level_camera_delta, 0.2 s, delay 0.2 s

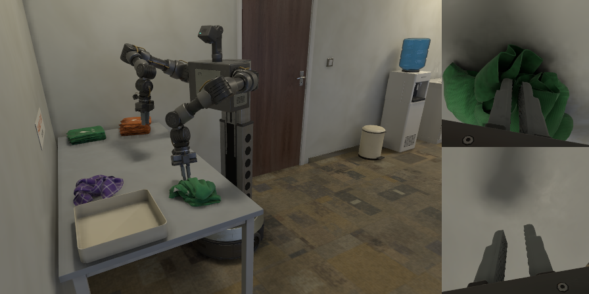R -441 461 1623, -9 100 1, 43 3 90, 22. L -172 626 1224, 12 94 -32, 92 1 38, 10. Base. Camera 1454, -1 36 93, 100 2 0

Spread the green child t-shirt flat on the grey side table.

R500500500 L497501498500500500499 B500500500
